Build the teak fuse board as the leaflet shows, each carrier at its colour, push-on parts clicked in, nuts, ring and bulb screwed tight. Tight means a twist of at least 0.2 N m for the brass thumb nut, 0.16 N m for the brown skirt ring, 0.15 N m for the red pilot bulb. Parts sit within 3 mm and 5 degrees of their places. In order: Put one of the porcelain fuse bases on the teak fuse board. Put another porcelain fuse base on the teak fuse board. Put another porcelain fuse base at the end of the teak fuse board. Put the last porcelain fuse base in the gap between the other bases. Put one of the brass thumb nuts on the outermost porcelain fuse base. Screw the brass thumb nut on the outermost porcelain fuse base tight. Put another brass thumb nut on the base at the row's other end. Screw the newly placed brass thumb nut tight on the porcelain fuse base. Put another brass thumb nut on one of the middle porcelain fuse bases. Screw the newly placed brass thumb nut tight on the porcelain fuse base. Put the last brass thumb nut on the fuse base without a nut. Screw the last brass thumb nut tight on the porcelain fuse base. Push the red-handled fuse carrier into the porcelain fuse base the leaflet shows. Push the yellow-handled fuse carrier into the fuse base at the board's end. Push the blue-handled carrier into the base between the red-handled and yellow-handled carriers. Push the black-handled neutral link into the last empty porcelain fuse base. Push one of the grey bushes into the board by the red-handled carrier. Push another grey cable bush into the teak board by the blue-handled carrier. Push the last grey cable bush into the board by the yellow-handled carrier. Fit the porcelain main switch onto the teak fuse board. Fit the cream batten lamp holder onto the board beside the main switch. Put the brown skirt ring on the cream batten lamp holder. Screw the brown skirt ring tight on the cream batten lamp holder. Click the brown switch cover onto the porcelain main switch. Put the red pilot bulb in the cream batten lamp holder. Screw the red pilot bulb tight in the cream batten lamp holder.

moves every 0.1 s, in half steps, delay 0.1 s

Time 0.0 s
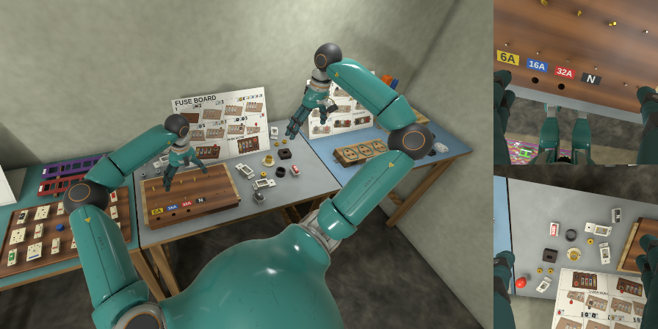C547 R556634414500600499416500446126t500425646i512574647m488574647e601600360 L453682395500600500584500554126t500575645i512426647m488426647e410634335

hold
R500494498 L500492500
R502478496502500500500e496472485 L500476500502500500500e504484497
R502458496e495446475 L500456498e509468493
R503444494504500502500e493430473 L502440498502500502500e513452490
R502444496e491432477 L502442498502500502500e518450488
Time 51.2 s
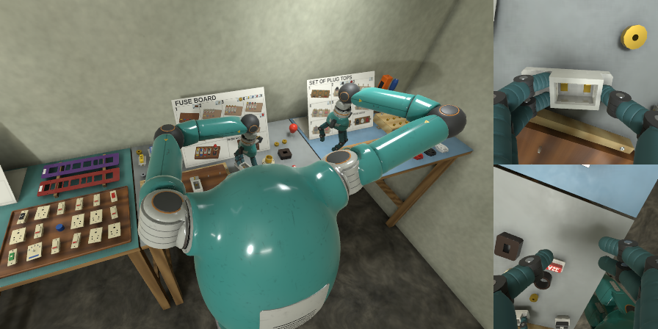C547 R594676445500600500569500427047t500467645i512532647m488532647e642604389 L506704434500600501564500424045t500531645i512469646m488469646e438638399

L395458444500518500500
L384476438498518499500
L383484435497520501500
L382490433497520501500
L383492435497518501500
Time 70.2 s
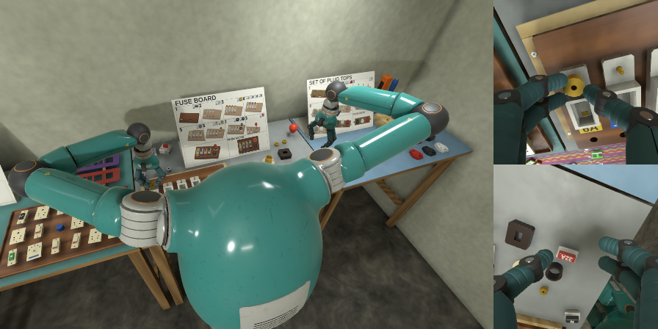C547 R583676447500600500569500427047t500467645i512532647m488532647e631604390 L418701402500600494600500504010t500513643i512486645m488486645e371633348

L501498503506412500500t500508507m500496504
L497502503500392500500t500503503i500500502m500500502
L496500505500388500500t500503503i500500502m500499502
L497500503500388500500t500495498i500504499m500503499
L497500501501386498500t500487494i500510496m500510496e500498500
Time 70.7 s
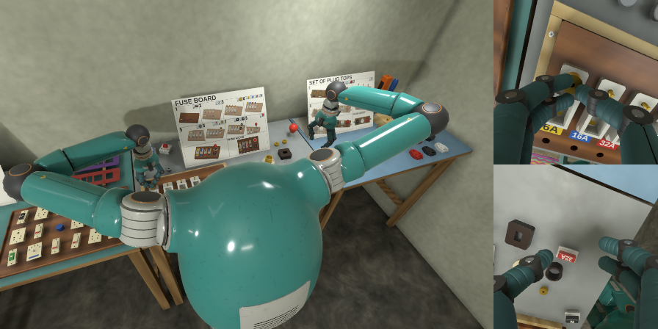C547 R583676447500600500569500427047t500467645i512532647m488532647e631604390 L418700403500600500563500578001t500508644i512490646m488491646e370634345

L497500501501386498500t500503501i500500501m500499501
L496500500500388500500
L494500500500386500500
L496502499500386500500
L496500499500388500500
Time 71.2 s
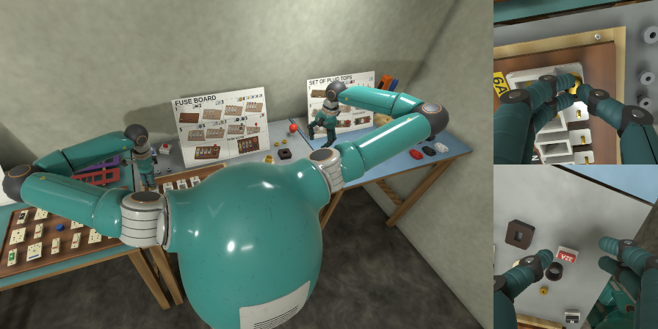C547 R583676447500600500569500427047t500467645i512532647m488532647e631604390 L417700403500600500474500597002t500510645i512491647m488491646e370634345

L497500497500388500500e500498496
L497500497500386500500
L499500497500388500500
L500502496501386498500
L500500496501396498500
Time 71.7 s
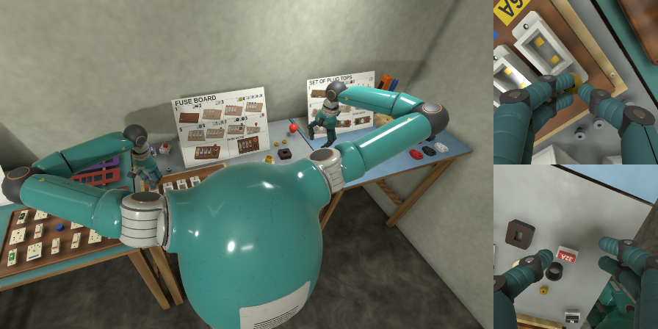C547 R583676447500600500569500427047t500467645i512532647m488532647e631604390 L416700402500600500404500526003t500511645i512490647m488491647e370635344

L499500497500434500500
L501500498500474500500
hold
L500500500
L500502500
